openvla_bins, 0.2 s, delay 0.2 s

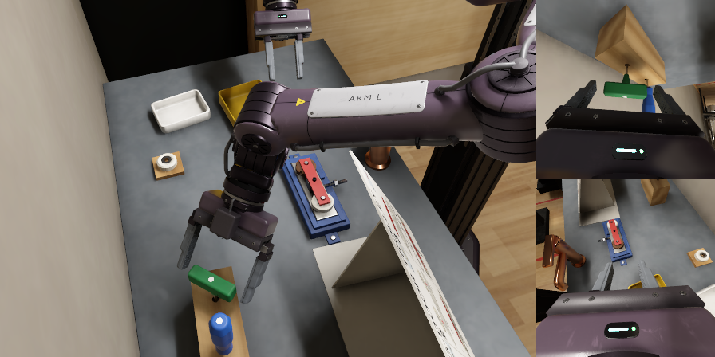R 35 -210 947, 7 100 4, -100 8 -4, 45. L -79 149 712, -34 92 19, 87 38 -33, 104. Base. Camera 774, -2 -63 -78

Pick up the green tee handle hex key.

128 128 128 128 128 128 103 128 127 126 128 128 128 241 128 128 128
